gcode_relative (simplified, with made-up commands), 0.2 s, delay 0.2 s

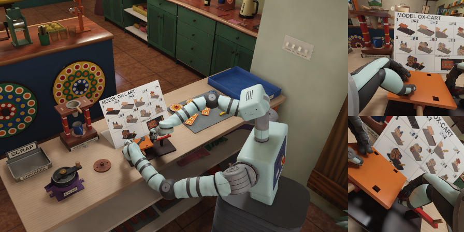R 655 -16 876, 7 6 -100, 85 -52 3, 6, tips 12 30 104, 18 49 105, 4 49 106. L 706 90 906, -5 -74 -67, -100 8 -1, 21, tips 13 -23 105, 18 -55 105, 4 -56 105. Base. Camera -69 1143 2088, 36 -71 -60, -88 -48 4

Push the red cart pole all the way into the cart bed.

T1 G91 G1 X0.0 Y0.0 Z0.4 A0.0 B0.0 C0.0 S0.0
T1 M100 (thumb) -0.5 -7.9 3.5
T1 M100 (index) 0.3 5.6 2.4
T1 M100 (middle) -0.3 3.7 1.3
T2 G91 G1 X0.1 Y-0.2 Z11.3 A0.0 B0.0 C0.0 S23.4
